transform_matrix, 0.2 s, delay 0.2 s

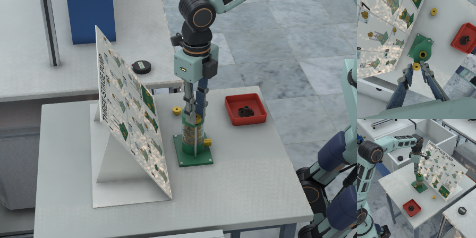R 516 242 160, 0 0 -100, -59 -81 0, 24. Base. Camera 466 1402 1059, 6 -78 -62, -100 -8 0
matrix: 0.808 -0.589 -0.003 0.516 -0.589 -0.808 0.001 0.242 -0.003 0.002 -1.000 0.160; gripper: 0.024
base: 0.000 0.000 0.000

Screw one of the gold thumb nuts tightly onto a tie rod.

matrix: 0.053 -0.999 -0.009 0.517 -0.999 -0.053 -0.004 0.243 0.003 0.009 -1.000 0.159; gripper: 0.014
